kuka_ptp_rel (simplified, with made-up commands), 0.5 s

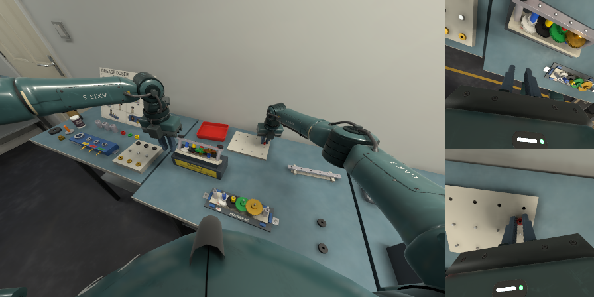R joints 74 19 -86 33 -102 63 -158, 674 -266 27, 24 -3 -97, -10 -100 0, 13. L joints 102 34 -106 92 -81 81 -142, 497 154 182, 0 0 -100, -30 -95 0, 21. Torso joints 431. Base. Camera 111 -6 542, 71 -5 -70, -7 -100 0

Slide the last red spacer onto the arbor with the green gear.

R: PTP_REL {A1 3.25, A2 15.02, A3 -2.42, A4 36.44, A5 -4.47, A6 6.43, A7 19.03}
R: GRIP(0.0)
